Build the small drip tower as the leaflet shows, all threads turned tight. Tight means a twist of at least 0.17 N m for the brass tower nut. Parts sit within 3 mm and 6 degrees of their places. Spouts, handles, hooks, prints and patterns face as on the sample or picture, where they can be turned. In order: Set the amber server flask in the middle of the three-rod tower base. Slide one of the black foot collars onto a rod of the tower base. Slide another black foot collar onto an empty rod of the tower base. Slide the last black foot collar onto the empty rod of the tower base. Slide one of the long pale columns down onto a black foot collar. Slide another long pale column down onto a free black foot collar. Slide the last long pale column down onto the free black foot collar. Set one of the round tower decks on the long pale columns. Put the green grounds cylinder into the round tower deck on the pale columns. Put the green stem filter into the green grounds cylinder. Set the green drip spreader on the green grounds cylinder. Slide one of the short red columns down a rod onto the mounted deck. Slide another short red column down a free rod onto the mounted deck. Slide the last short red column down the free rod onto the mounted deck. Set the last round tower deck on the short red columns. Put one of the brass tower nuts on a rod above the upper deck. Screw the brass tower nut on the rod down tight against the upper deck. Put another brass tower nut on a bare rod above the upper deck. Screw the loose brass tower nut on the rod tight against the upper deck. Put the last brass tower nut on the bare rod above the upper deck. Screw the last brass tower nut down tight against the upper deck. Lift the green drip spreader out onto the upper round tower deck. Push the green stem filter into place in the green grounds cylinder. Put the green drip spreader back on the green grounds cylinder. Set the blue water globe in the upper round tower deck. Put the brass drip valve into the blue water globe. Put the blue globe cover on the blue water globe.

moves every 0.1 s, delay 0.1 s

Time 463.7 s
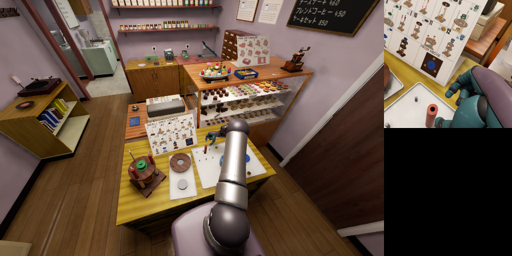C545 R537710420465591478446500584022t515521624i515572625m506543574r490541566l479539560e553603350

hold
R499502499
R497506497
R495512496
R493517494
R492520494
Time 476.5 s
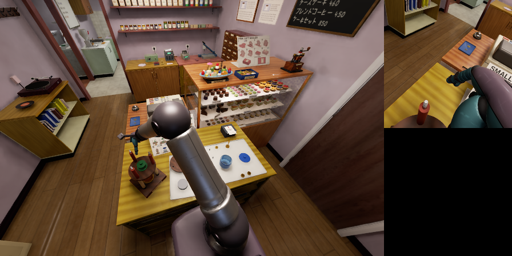C545 R413662373470594483450500587096t515488623i524602626m506606625r490540566l479539560e490556311

hold
R502498499t500502501i500501500m500499500
R509494501502501498500t500510502i500491500m500488500
R518489504503503496500
R532485507504505493500i500492499m500488500
R544485509505507491500t500504500
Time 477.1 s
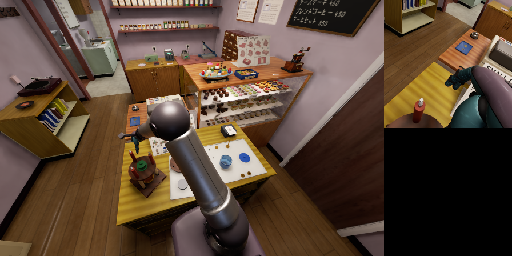C545 R416660374473595486452499588083t515497625i523593626m506596625r490540566l479539560e490555309

R554491510506509489500
R560499509506510489500t500503499
R561512506506511488500t500499500i500499500
R560523502505510488500t500504501i500497501m500497500r500500499l500500499
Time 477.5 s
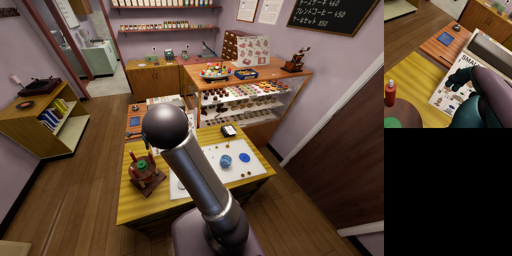C545 R434658378483598494461499592076t515500624i523592625m506592625r490540566l479539560e489550300

R556535499505510489500t500502500i501500500m501500500r500500499l500501500
R552543496504509490500i500501500r499500500
R548550493504508491500m500501500r500500501l500500501
R544553492503507492500
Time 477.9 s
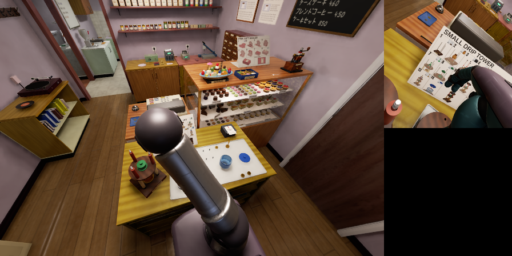C545 R452670378495600501472498596074t515503625i524591625m507592625r490540566l479540559e486551298

R542555492503506493500e495522533
R540556493502504494500
R540557495
R540557496501500498500
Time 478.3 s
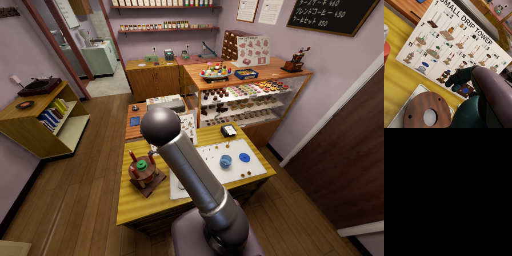C545 R466689376504600504478497597074t515502624i523592625m506592625r490540567l478539560e484558308

R539558499501498500500
R536558500501496501500
R531557502500493503500
R525554502499492504500
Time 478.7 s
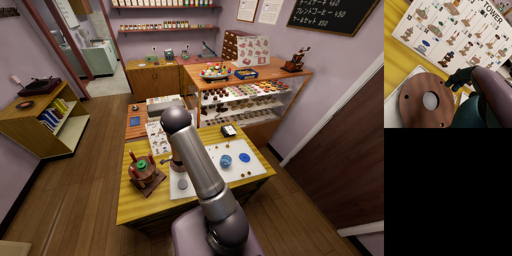C545 R479709375505600505475496597074t515502624i523592625m506592625r490540567l479539560e490570327

R518546503499492505500
R512536502499493504500
R507521501500495503500
hold
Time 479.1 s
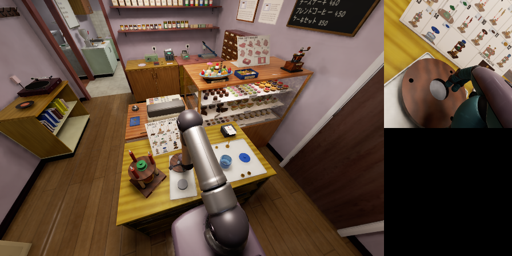C545 R484724376500600504466496594074t515502624i523592625m506592625r490540567l479539560e501585342

hold
hold
hold
R501504500
R501509500
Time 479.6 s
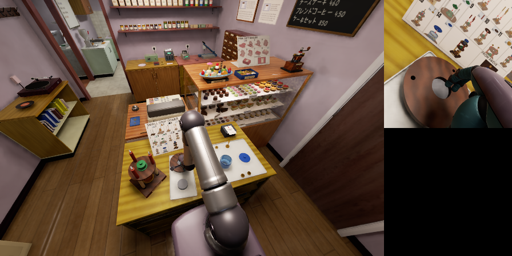C545 R485725376499600504465496594074t515502624i523592625m506592625r490540567l479539560e503587344

R500516500
R500520500
R500522500
R501520500
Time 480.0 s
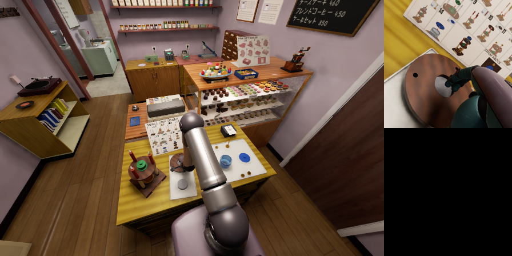C545 R484730377499600504465496594074t515502624i523592625m506592625r490540567l479539560e503592346

R501515501
R501511500
hold
hold
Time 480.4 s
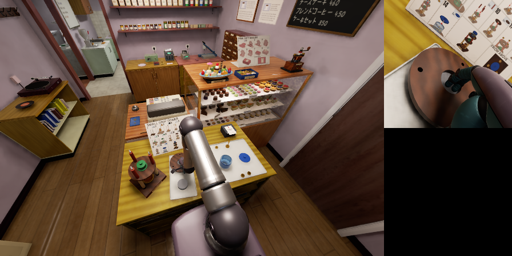C545 R484736377499600504465496594074t515502624i523592625m506592625r490540567l479539560e502598348

hold
Rt500505500i500495500m500495500
hold
Rt500505500i500495500m500495500
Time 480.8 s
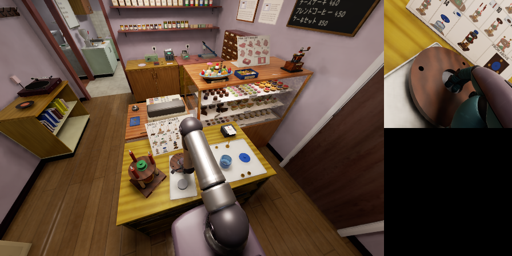C545 R484737377499600504465496594070t515504624i523589625m506589625r490540567l479539560e502599348

Rt500505500i500495500m500495500
Rt500504500i500495500m500495500
Rt500504500i500495500m500495500
Rt500499500i500499500m500501500
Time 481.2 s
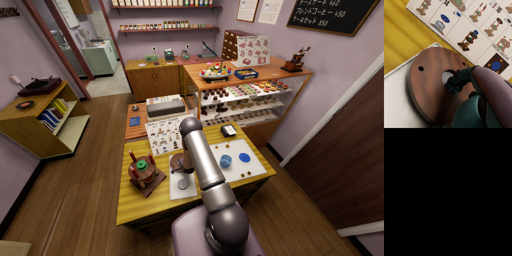C545 R484737377499600504465496594060t515508624i523583625m506584626r490540567l479539560e502599348

Rt500514499i500494500m500494499r500500498l500500498
Rt501528496i499488499m500488497r500500497l501500497
Rt503539491i499482497m500481495
Rr500500497l501501497
R501493499t503538490i499480497m499480495r500500497
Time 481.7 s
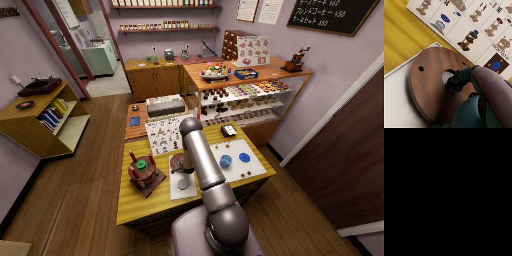C545 R484737377499600504465496594056t515511624i523582625m507583625r490540564l479539557e502599348

R501484499500500501500r500500497l501500498
R500471500500499502500r500500497l500500498
R499459500499499503500r500500497l500500498
R497446500499497504500
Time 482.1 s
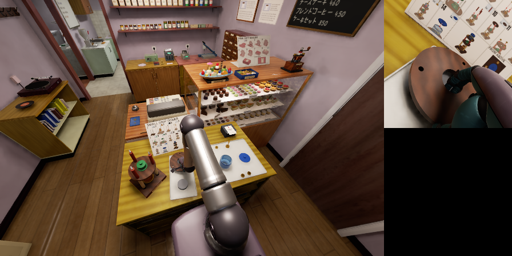C545 R484731377498600504465496594056t515512624i523582625m506583625r490540560l479540554e503595347

R495438499499496505500r500501497l500501498
R494433499499494505500
R492433499499493504500
R490432499498491503500r499501499l500501499
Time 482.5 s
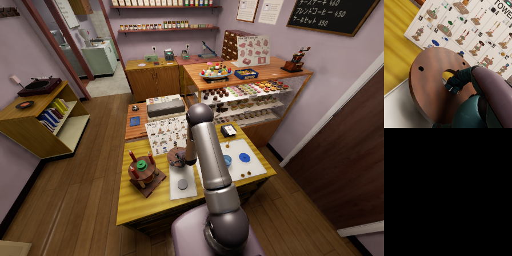C545 R482711377493600502460495592056t515512624i523582625m506583625r490541557l479541552e510577341

R488433499499490503500
R487433499499489502500
R485434498500488502500r500502499
R482434496500487501500
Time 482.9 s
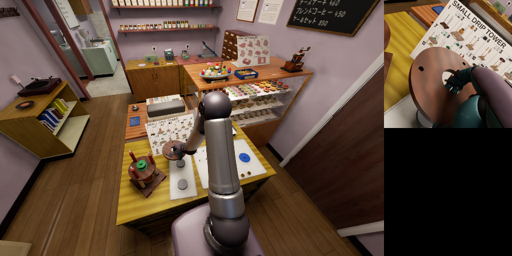C545 R478689376490599499450496587056t515512624i523582625m506583625r490541557l478542552e521559330

R478436495500486501500
R474438492500485500500
R470441489501485500500
R465446484501485499500
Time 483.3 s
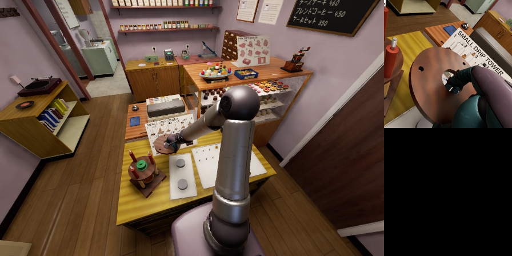C545 R468665374490600497435496576056t515512624i523582625m506583625r490543556l478542551e536548317

R460452480502484499500
R455461474502484499500
R451470471502484499500
R449483466502485499500
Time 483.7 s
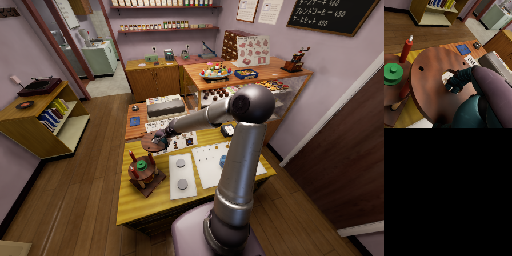C545 R456652368493600498424496564056t515512624i523582625m506583625r490543556l478542551e539546314

R449494465503485499500
R454507465503486499500
R461516470504487499500
R472522477503490499500
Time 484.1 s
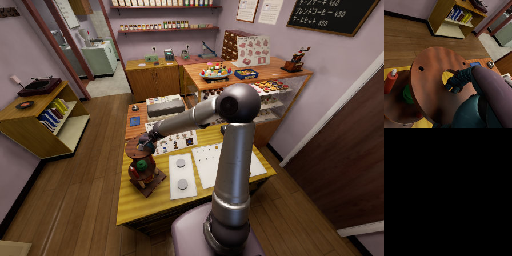C545 R439651357495600499414496550056t515512624i523582625m506583625r490543556l478542551e531545313

R481523484502493500500
R491520491501496500500
R497515495501497501500
hold
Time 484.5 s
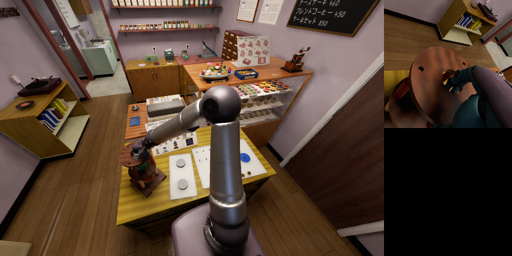C545 R433659352496600501410496543056t515512624i523582625m506583625r490543556l478542551e521548316

hold
hold
hold
R501501500
R502503500
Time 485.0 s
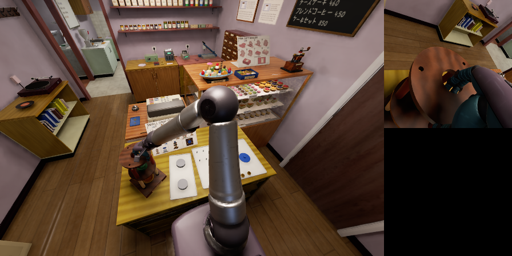C545 R432660352496600502409496542056t515512624i523582625m506583625r490543556l478542551e520548317

R502506500
R502507500
R502510499
R502512499
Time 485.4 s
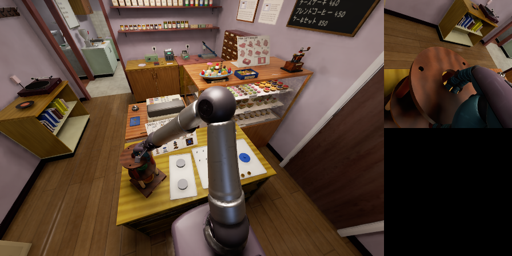C545 R433662352496600502409496542056t515512624i523582625m506583625r490543556l478542551e519549317

R502514499
R501514499
R501513499
R501510499t502529494i499485498m499485497
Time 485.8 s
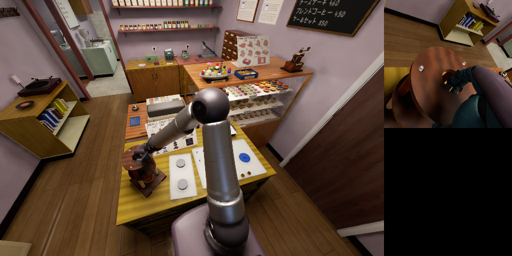C545 R433668352496600501409496542056t515512624i523582625m506583625r490543556l478542551e514551319

R501506499t501510500i500495500m500495500
Rt500499500i500501500m500501500
Rt500497500i500503500m500503500
Rt500496500i500505500m500505500
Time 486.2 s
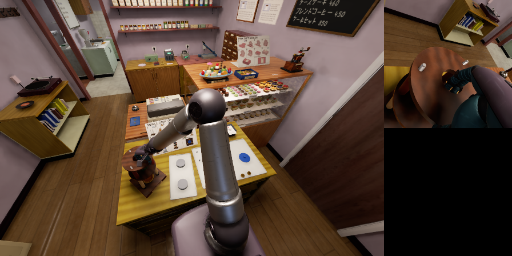C545 R432670352496600502409495542059t515509624i523583625m507585625r490543556l478542551e513551319

R502500499t500490499i500510500m500510500r500498503l500499502
Rt500493500i500507500m500507500r500498506l501498505
Rt500497500i500502500m500501500r500499504l500499504
Rr500500503
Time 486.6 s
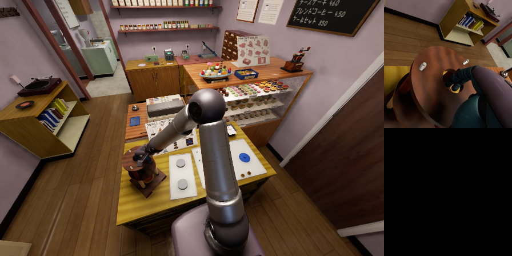C545 R433670352496600502409495542076t515501624i523592625m507593625r490541560l478540555e513552319

Rt500502500r500500502l500500502
hold
Rr500500502
Rr500500502l500500502
Rr500500502
Rr500500502
R502496500
R502491500500501500500r500499501l501499501
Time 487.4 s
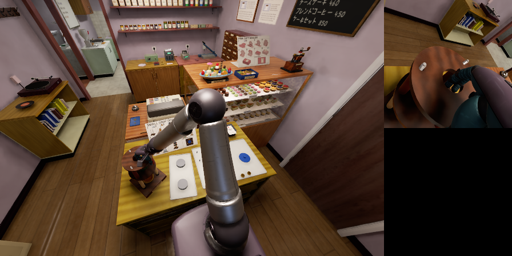C545 R433670352496600502409495542072t515503624i523590625m506590625r490541565l478540559e513552319

R503485500r500499501
R505480501
R506480501
R507482502500501500500
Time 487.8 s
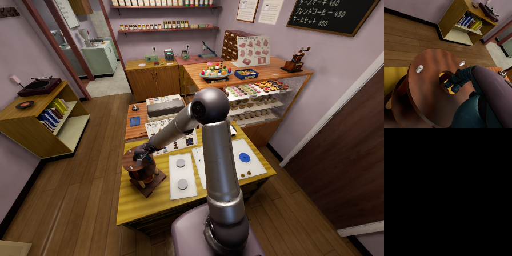C545 R433666352496600502410495542072t515503624i523590625m506590625r490540566l479539560e516550318

R506487501
hold
hold
hold
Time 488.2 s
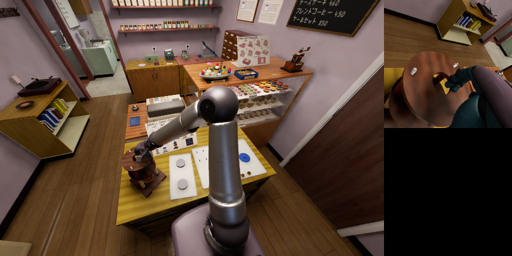C545 R435661353496600502410495543072t515503624i523590625m506590625r490540566l479539560e520548317

hold
R501499499m500499500
Rt500496501i498504501m499486497
Rt500491500i495510500m498465482
Rt500487499i493513498m499459463
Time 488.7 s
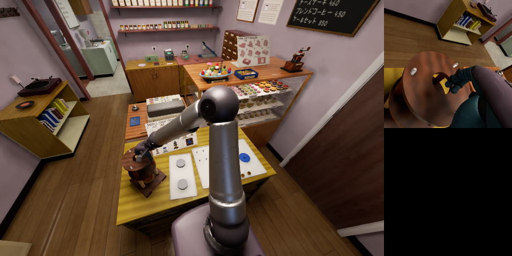C545 R435661353496600502410495543072t515501625i522593626m506582624r490540566l479539560e520548317

Rt500488498i494510497m501468458
Ri496506498m501486470
Rm501496487
Rm500499494
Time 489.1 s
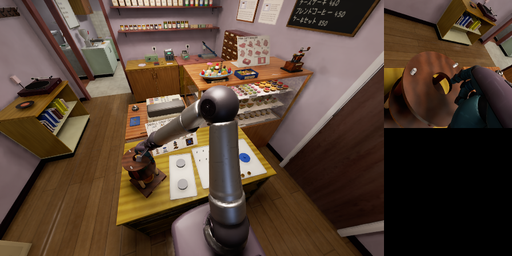C545 R434661353496600502410495543072t515488623i515606623m506543580r490540566l479539560e520548317

Rm500500496
hold
hold
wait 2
R507496503t500509502i500492502
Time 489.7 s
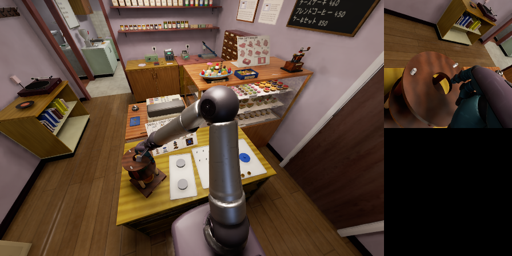C545 R434661353496600502410495543072t515487623i515606623m506543575r490540566l479539560e520548317

R514494507500501500500t500517502i500482502
R525492514500503500500t500516501i500483501
R534493520500505500500t500511500i500487500
R543496526500507500500t500510500i500488500
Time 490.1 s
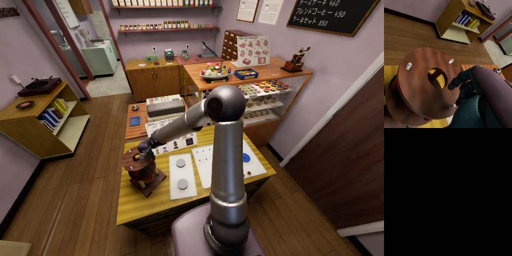C545 R439660356496600502411496545047t515503625i515588625m506543575r490540566l479539560e524548317

R550501531500509500500t500513500i500487500
R554507533500511499500t500512500i500488500
R555513534500512499500t500510500i500495500
R554518533500513499500t500499500i500499500
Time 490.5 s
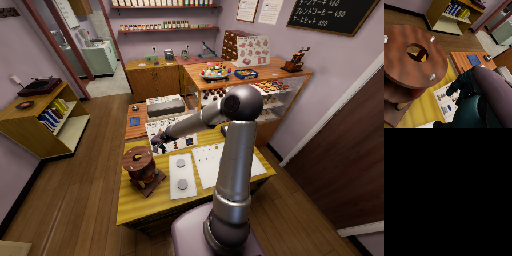C545 R458661368497600502417496556026t515518625i515574625m506543575r490540566l479539560e537549318

R553521533500514499500t500506499i501490499m500500498r500500499l500500499
R553523533500516499500t500503500i500497500m500501500r499500500l500501500
R552525533501517499500t501511498i501490498m500500499r500500499l500500499
R552526532501518499500t502524494i503480494m500500497r500500497l500500498
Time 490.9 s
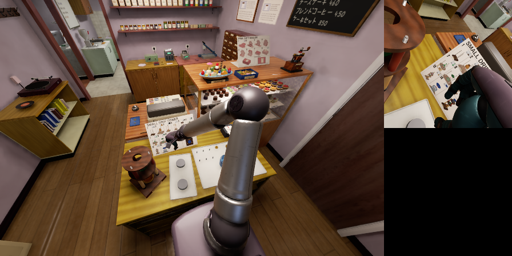C545 R473668378498600502426497568020t515521624i516570625m506543574r490540566l479539559e540551320

R551527532501518499500t500499500i500503500m500500501r500500501l501500500
R551528531500519499500i498509502r500500501l500500501
R550529531500519499500m500500502
R550529531501520498500i499505501
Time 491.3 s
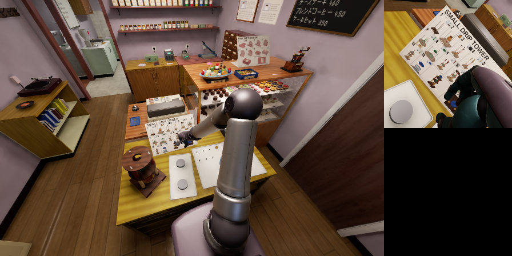C545 R492678390499600503445497583019t515523624i515571625m506543574r490540566l478539559e538555326

R550530531501520498500
R550530531500520498500
R551530531500520499500
R551529530500520499500
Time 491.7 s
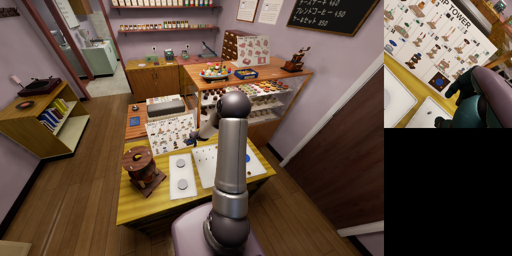C545 R507688400501600502463498593021t515521624i515572625m506543574r490540566l478539560e535559331

R551529530500521499500
R550530530500521500500
R550531530500520500500
R550531530500520500500
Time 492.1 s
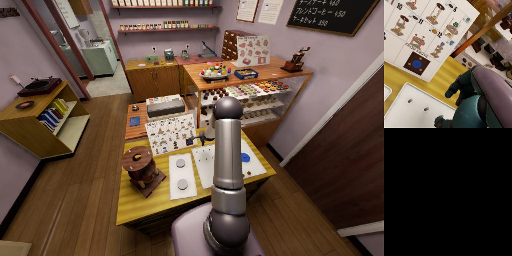C545 R524698410502600501486499599021t515521624i515572625m506543574r490540566l478539560e533568338

R551531529500519500500
R550531529500519500500
R549533528500518500500
R547535527501517500500
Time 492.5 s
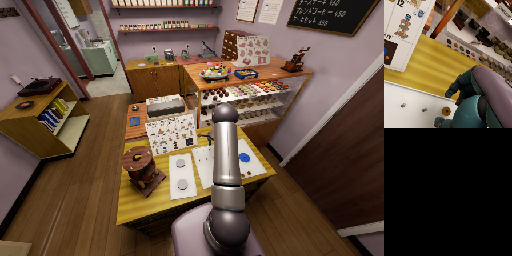C545 R541709420502600500509500600021t515521624i515572625m506543574r490540566l478539560e535580345

R545538525501516500500
R539539522501515501500
R532538518500513501500
R522532512500510501500
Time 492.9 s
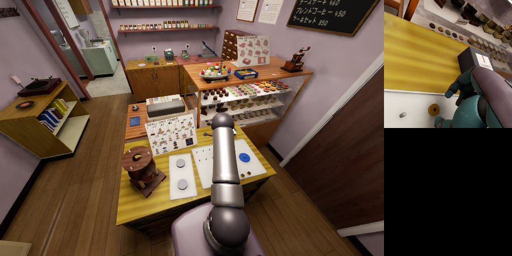C545 R556722429501600500527500596021t515521624i515572625m506543574r490540566l478539560e536596352

R514525507500507501500
R507515503501504500500
hold
hold
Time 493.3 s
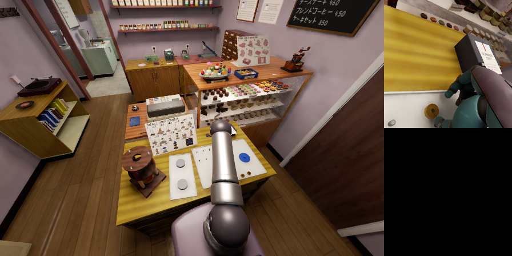C545 R560731432500600500535500594021t515521624i515572625m506543574r490540566l478539560e536608354

hold
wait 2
R499499498
hold
hold
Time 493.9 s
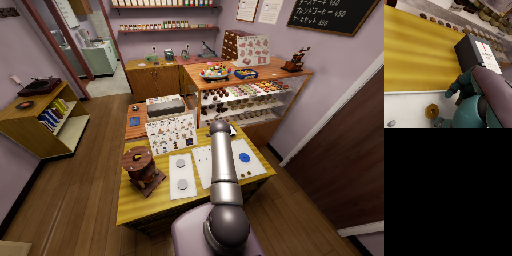C545 R560731432500600500535500594021t515521624i515572625m506543574r490540566l478539560e535609354

R499499499
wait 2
R500504499
R500509499
R500516499
